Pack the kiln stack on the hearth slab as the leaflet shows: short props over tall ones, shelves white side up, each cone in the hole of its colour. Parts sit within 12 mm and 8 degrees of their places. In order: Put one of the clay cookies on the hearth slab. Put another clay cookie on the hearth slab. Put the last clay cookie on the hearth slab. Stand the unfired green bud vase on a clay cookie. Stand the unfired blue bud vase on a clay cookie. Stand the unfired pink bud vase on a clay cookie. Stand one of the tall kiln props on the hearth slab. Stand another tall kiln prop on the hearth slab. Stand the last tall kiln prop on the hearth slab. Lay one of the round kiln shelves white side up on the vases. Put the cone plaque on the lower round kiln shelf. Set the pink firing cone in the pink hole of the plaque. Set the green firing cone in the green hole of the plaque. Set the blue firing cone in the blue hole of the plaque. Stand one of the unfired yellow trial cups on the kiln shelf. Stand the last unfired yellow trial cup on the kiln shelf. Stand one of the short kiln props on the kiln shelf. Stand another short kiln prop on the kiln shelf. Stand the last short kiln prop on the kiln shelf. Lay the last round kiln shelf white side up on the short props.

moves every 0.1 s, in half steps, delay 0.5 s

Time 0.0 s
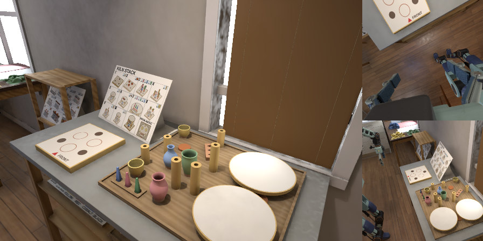C526 R345564394500600501568501427138e363447321

hold
B503498501
B509494505
B518487510
B527481515
B535476519
B540472521
B544469524
B546468525
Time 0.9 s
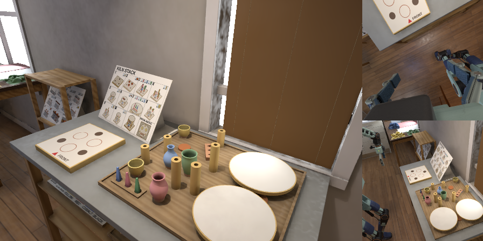C526 R346564394500600501569500427138e365447322

B548467526
B547468525
B544470523
B539473521
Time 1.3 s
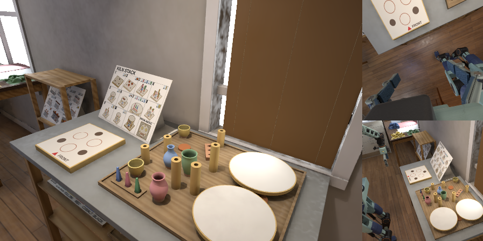C526 R359564396500600501573500432138e380447325

B533477518
B526482514
B518488510
B509494505
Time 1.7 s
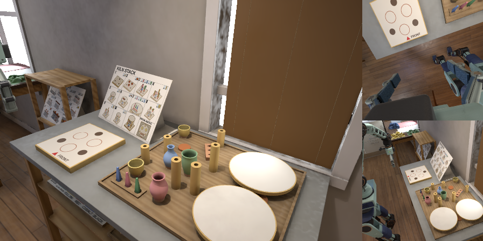C526 R376564401500600501578501438138e402447331

hold
hold
R518504506500500500460 B500500500
R541510515502500499460
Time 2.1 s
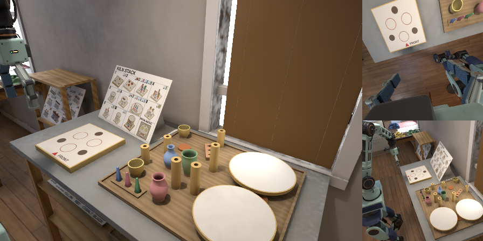C526 R386564405500600501581501442138e417447337

R564516528502500499460
R580520535502500499460
R590522537503500497460
R596522538505500496463
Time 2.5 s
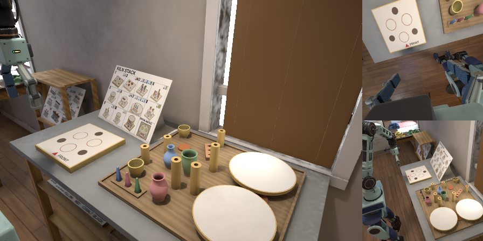C526 R386564405500600501582501442138e419447338

R594520539506500498500
R594522539505500496500
R596524538506500495500
R596524538506500495500
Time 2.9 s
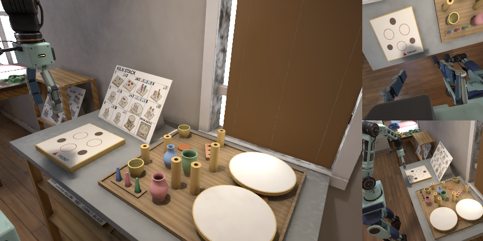C526 R402567411501600502582500442098e423448341

R593524537506500495500
R596526541506500495500
R594528539506500495500
R593528537506500495500
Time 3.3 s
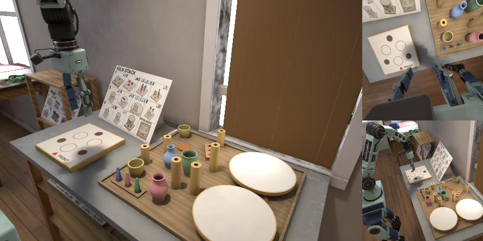C526 R423572420503600505582500442068e430451345

R590528537507500496500
R593530537507500496500e545536520
R592530536506500495500e545538520
R590532537506500495500
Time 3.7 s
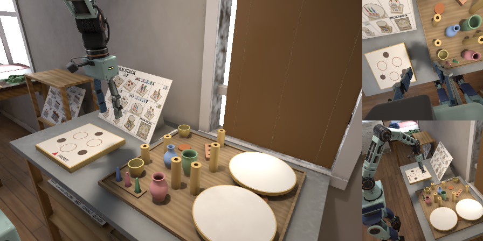C526 R444578429506599509582500442068e438457350

R590536537506500495500
R587540537506500495500
R586544535506500495500
R585546537506500495500
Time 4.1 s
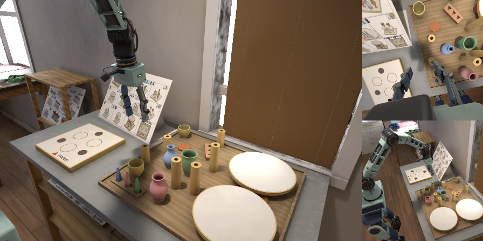C526 R465584437509599513582501443068e448464356

R576548533506500495500
R566550526
R555552522505500496500
R541552518
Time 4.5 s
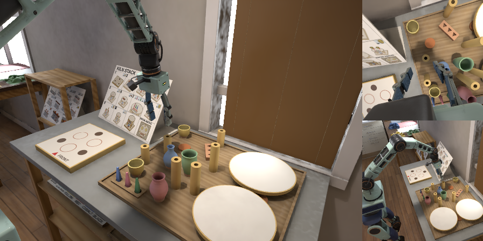C526 R485593445512598517582500443068e457475361

R526548512
R515544509
R505528503504500499500
R500512500
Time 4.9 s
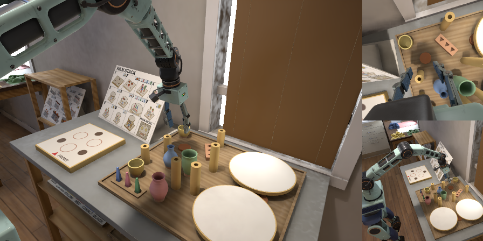C526 R501604451514597519582500443068e465490366

hold
hold
hold
R501512502
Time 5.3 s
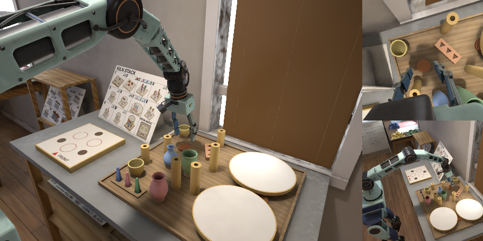C526 R507614454515597520582500443068e469500370

R501526502497500500500
R501538502
R500540500
R500534500
R498526501
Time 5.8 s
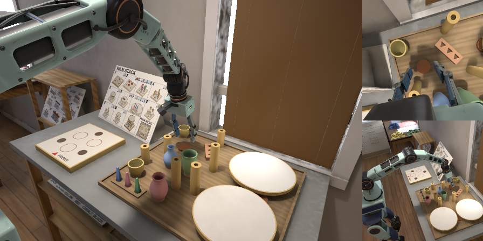C526 R507614454515596522582500443068e469500369

R498514501
hold
R500502500
hold
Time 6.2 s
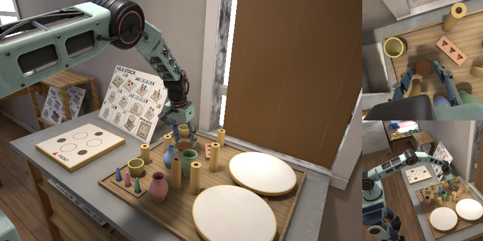C526 R507622454515597520582499443068e469506372

hold
hold
R500498500500500500474
hold
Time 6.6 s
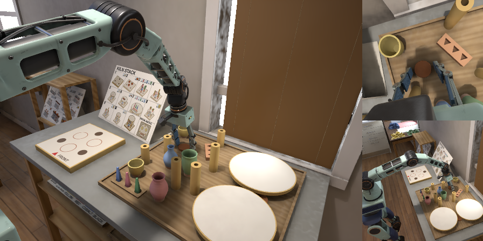C526 R507625454515597520582499443068e469509372

R500500500
hold
hold
hold
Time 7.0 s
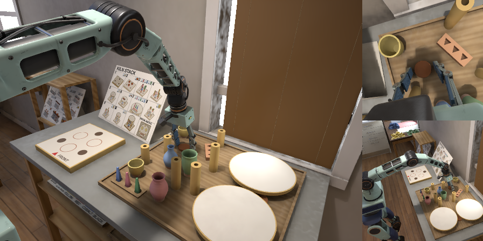C526 R507626454515597520582499443068e469509372

hold
hold
R500484500
R498466501
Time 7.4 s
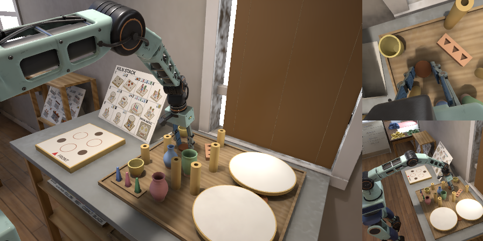C526 R507625454515597520582499443051e469509372

R496442501
R490426500e496448483
R484420503e492446481
R478422502
R465426505
R455434506
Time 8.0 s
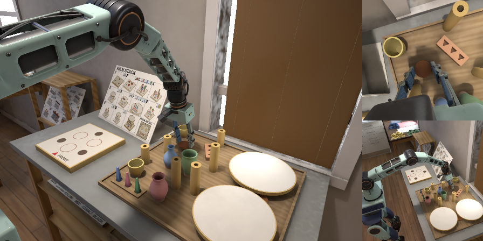C526 R507620454515597521582499443051e469506372

R447446508
R441458510
R435472509
R428482510
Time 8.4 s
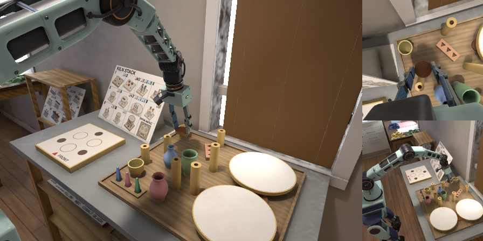C526 R502603455515597521582500443051e467494368

R416494512
R409502513
R402506513
R402508513
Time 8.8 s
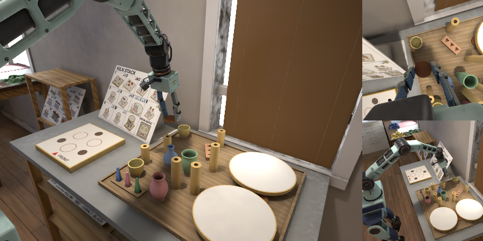C526 R490592457515597521582499443051e460485367

R399508513
R402508513e453500515
R399508516e452502514
R401508515e449506516
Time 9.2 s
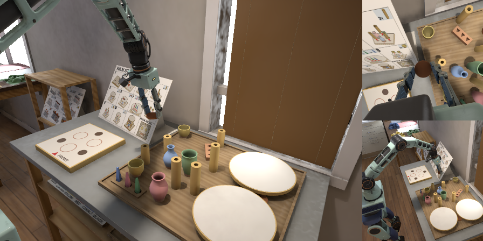C526 R471591459515597521582499443051e450480369

R402508513e447508515
R399510513e446510516
R402510513e447514515
R399510513e447518515
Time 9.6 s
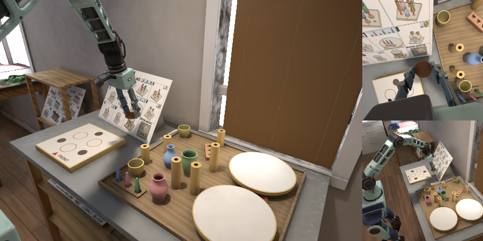C526 R449593462515597520582500443051e439479373

R399514513502500499500e446522516
R401522515
R409534513
R421544511
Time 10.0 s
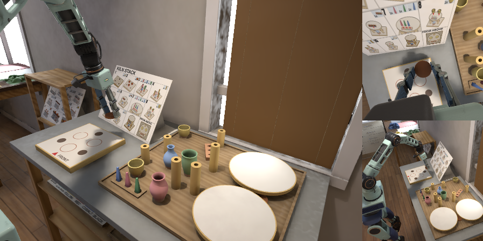C526 R426595465515597520582500443051e427481377

R437554508
R454560507
R474558503
R490546500
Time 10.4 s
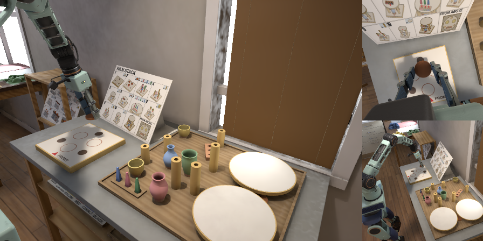C526 R405599468515597520582499443051e415486380

R496528501
R498510501
R500502500
hold
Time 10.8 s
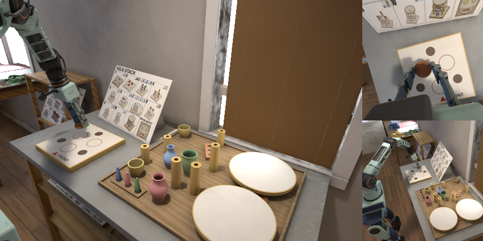C526 R392611470515597520582499442051e406497385

hold
R495510497
R491522495
R492524496
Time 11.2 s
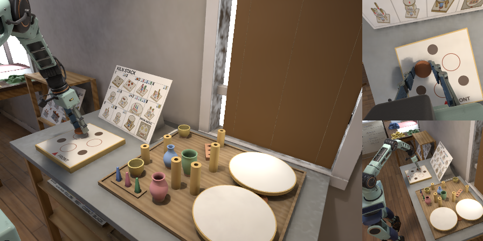C526 R391617470515597521582500443051e404501386

R497520500
R500512500
hold
hold
R500502500497500500540
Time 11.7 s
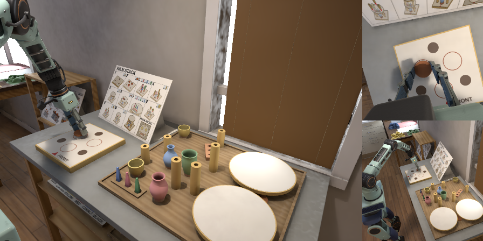C526 R390620470515597521582500443051e403502386

R500502500498500501540
R500502500500500500540
R500498500500500500540
R500498500500500500540
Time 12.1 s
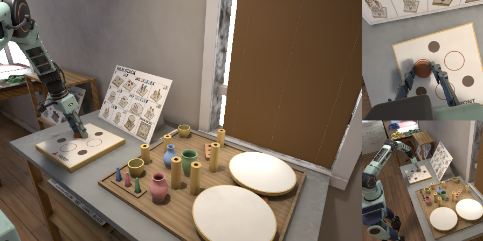C526 R390621470515597521582500443051e403504387

R500500500500500500540
R500500500500500500527
hold
hold
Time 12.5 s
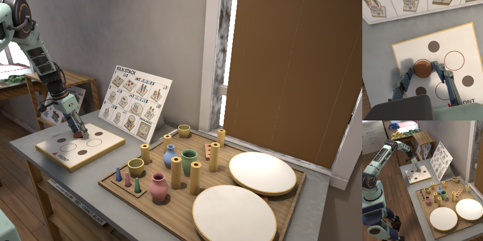C526 R390622470515597520582499443077e403505387

hold
hold
hold
R504492499
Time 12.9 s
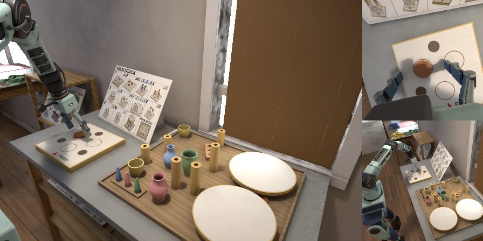C526 R390622470515597520582499443125e403505387

R512480495500502500500
R531470490500504500500
R554468481500506500500
R575470475502510499500
R588474469500512497500
R591480466499514498500
R596486465499516498500e547464485
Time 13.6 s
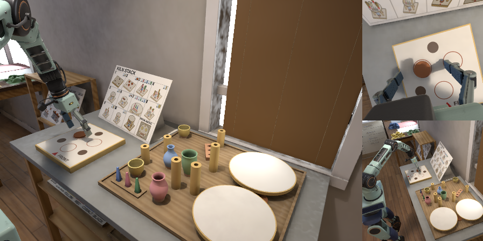C526 R391619469515597520582500442125e404502386

R596488465499518498500
R596490465499518498500
R597490467500520497500
R596490465500520497500
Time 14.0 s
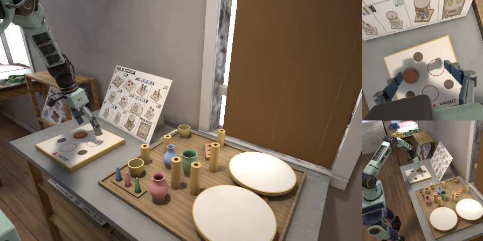C526 R406613464517596520578500437125e410491383

R596488465499520498500
R596490465499522498500
R599490465500522497500
R597490467502522499500
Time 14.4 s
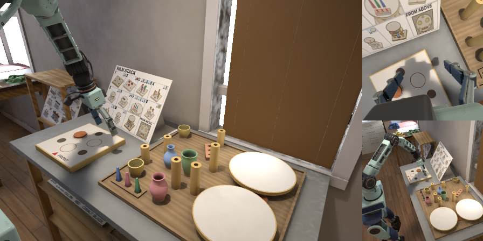C526 R428610456520596518569499427125e420484379

R594488466502522499500
R596490465500522497500
R597490464500524497500e541498487
R594490466500524497500e544500487
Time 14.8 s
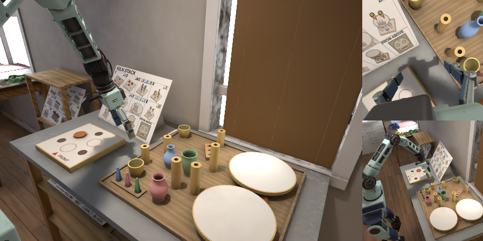C526 R449608448524596514556498417125e428479376

R597488467500522497500e540502488
R597490467500522497500e538504489
R596490465500522497500
R597490464500520497500
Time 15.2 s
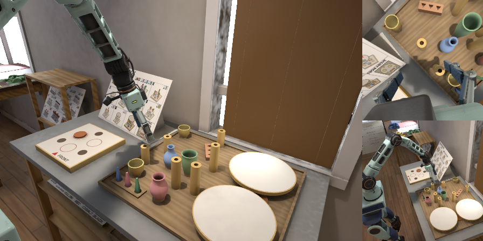C526 R471606440527596511541499409125e436477373

R597490464502520499500
R594490466502520499500
R594492466500518497500
R599494465500518497500
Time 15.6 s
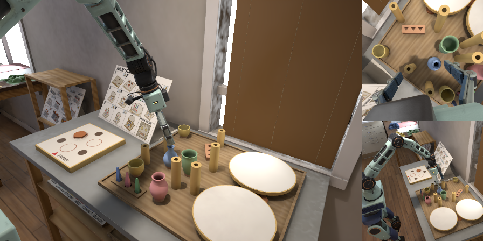C526 R492603433530595506524499403125e445477370

R596500465500516497500
R593510468502514499500
R580522471502512499500
R566534477500510497500
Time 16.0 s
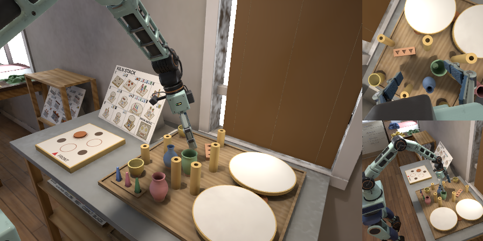C526 R514601425532595502508499400125e455479367

R543542486500508497500
R526548491500506497500
R512538495502504499500
R504518499
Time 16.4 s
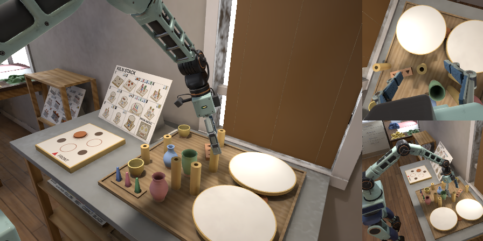C526 R535601418533594498496499400125e465486364

hold
R500500500
hold
hold
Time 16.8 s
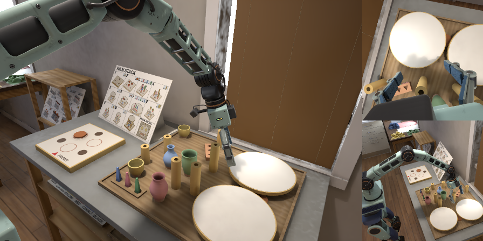C526 R546610414533594496489499401125e471495365

hold
R496520501
R493540501
R496550501499500498500
R501546502
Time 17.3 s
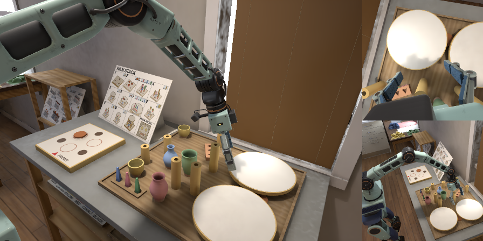C526 R546612413533594496488500401125e472497365

R507536499
R517518499
R523508502
R525502505
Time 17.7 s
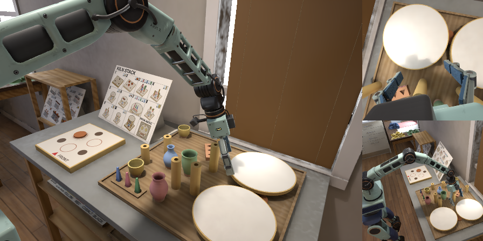C526 R545618413533594496488500401125e472499367

R532500510
R535500510
R532500510
R530500509
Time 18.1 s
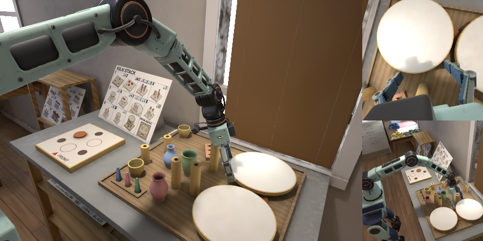C526 R548625414534594495488499401125e473506368

R530500509
R529500507
R519500508
R509500505
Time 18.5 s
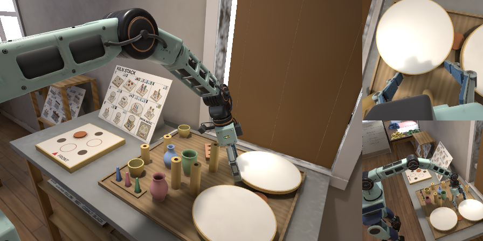C526 R554625415534594495488499401125e477512367

R504500502502498499500
hold
hold
hold
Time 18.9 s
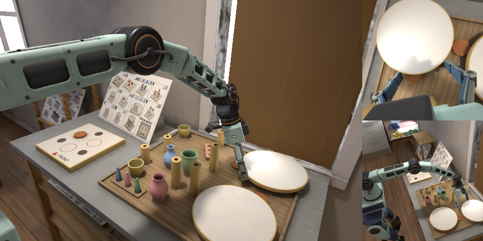C526 R560625417534594495488499401125e480519366

R500486503
R495470504
R495450507500504497500
R493442511498510494500
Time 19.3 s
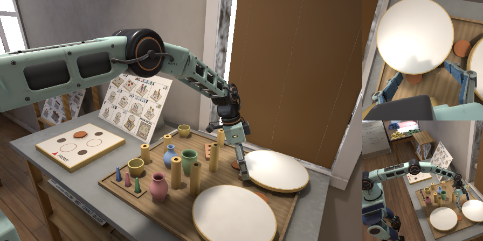C526 R560625417534594495488500401125e480520366

R486454527498514491500
R480472542498514491500
R482496541499512493500
R488516526498508494500
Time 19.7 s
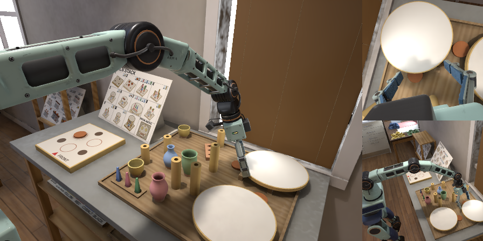C526 R560620417535594496488500401125e479517366

R495516512499504496500
hold
R500502500
hold
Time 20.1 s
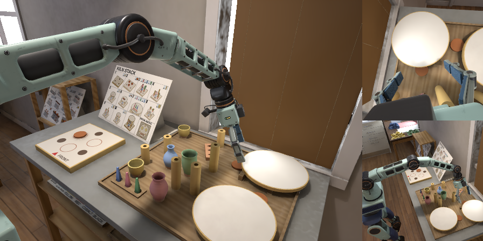C526 R557611424539592491478500402125e474514370

hold
hold
R500512500498502501460
R499528498498502501460
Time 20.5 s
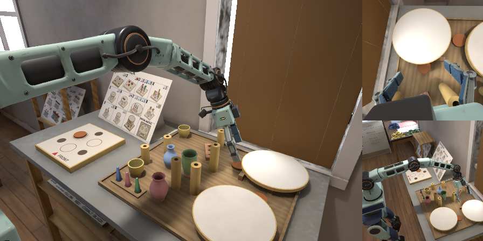C526 R556614427541591490475500403125e472520373

R499540498500502500460
R500540500500502500460
R500534500500500500464
R500526500
